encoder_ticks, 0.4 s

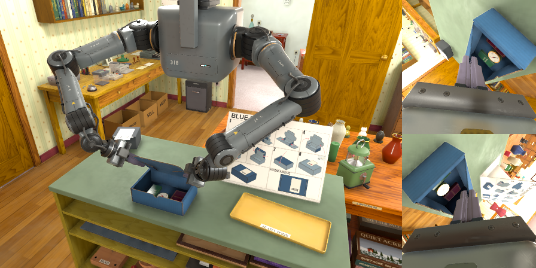R joints 74 41 -106 92 -52 39 68, 362 -98 139, -50 62 -60, -76 2 64, 4. L joints 74 40 -106 91 -53 39 67, 362 99 138, -51 -62 -60, 76 1 -65, 4. Torso joints 754. Base. Camera 1139 438 763, -82 -31 -47, -35 94 1
2886,2509,839,3092,1460,2486,2827,4,2885,2504,840,3082,1450,2494,2813,4,754,0,0,2048

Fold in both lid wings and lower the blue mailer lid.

2888,2503,835,3089,1457,2488,2818,0,2887,2502,837,3083,1449,2494,2805,18,754,0,0,2048
